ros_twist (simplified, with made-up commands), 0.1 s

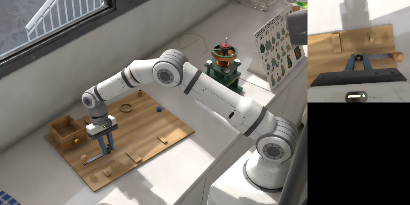R 613 234 59, -34 5 -94, 17 99 -1, 23. Base. Camera -281 953 1233, 52 -57 -64, -73 -69 2

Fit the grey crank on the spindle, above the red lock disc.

twist: {linear: {x: -0.027, y: -0.143, z: 0.114}, angular: {x: 0.00, y: -0.01, z: -0.84}}
gripper: {position: 0.000}
cmd_vel: {linear: {x: 0.000, y: 0.000}, angular: {z: 0.00}}
